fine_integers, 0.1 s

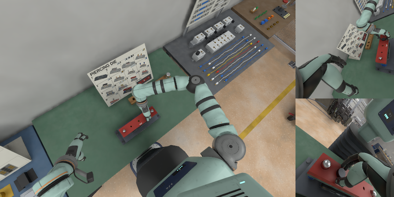R 383 -112 987, 0 1 -100, -97 24 0, 31, tips 13 18 105, 20 62 105, 6 62 105. L 380 224 1229, 0 0 -100, -87 50 0, 66, tips 12 0 104, 20 -79 105, 5 -79 105. Base. Camera 244 64 1844, 24 -27 -93, -60 -80 8
38262,-11222,98691,-19369,24690,84,3095,1253,1812,10484,2038,6171,10518,562,6164,10524,38004,22364,122912,15708,-27174,17,6591,1248,-1,10409,1987,-7851,10547,541,-7853,10527,0,0,0

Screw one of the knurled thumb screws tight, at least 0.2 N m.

38273,-11184,98687,-19359,24710,58,2049,1246,2329,10484,2039,5682,10518,562,5675,10523,38036,22348,122902,15709,-27174,3,6561,1242,33,10410,1991,-7880,10543,537,-7914,10527,3,-12,-1
